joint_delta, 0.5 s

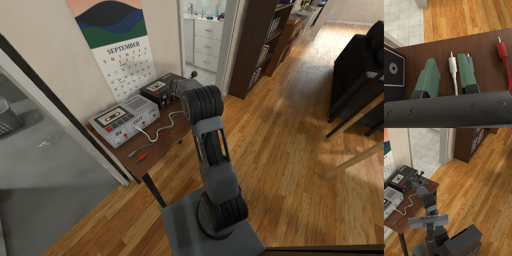R joints 6 33 84 -68 50 -81, 643 -200 41, 36 -75 -55, -90 -43 0, 30. Torso joints 181. Base. Camera 11 131 489, 61 -30 -73, -45 -89 0

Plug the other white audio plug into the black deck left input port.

R510525495481485521500 B500500500
